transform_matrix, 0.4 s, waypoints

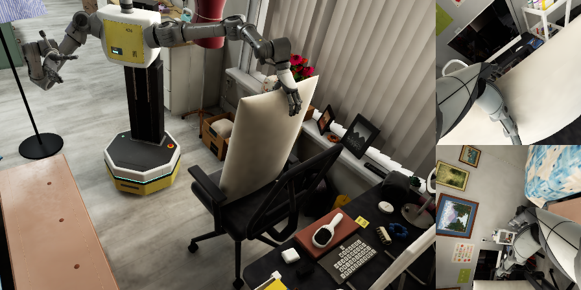R 587 -36 1175, 20 96 17, 93 -13 -36, 104, tips 9 -10 133, 25 112 135, 7 113 135, -11 113 131. L 474 866 1114, -6 -9 -99, -69 -71 10, 104, tips 6 33 119, 25 -130 123, 7 -131 124, -11 -131 119. Camera 1621 756 1774, -77 -9 -64, -19 98 10
right matrix: 0.322 0.925 0.201 0.587 -0.230 -0.129 0.965 -0.036 0.918 -0.357 0.171 1.175; gripper: 0.104; thumb: 0.009 -0.010 0.133; index: 0.025 0.112 0.135; middle: 0.007 0.113 0.135; ring: -0.011 0.113 0.131
left matrix: 0.718 -0.694 -0.056 0.474 -0.696 -0.713 -0.090 0.866 0.022 0.104 -0.994 1.114; gripper: 0.104; thumb: 0.006 0.033 0.119; index: 0.025 -0.130 0.123; middle: 0.007 -0.131 0.124; ring: -0.011 -0.131 0.119

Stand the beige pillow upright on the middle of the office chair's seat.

right matrix: 0.322 0.925 0.201 0.587 -0.230 -0.129 0.964 -0.036 0.918 -0.357 0.172 1.175
left matrix: 0.718 -0.693 -0.063 0.475 -0.696 -0.713 -0.086 0.868 0.015 0.105 -0.994 1.133; thumb: 0.006 0.032 0.120; index: 0.025 -0.135 0.120; middle: 0.007 -0.135 0.120; ring: -0.011 -0.135 0.116
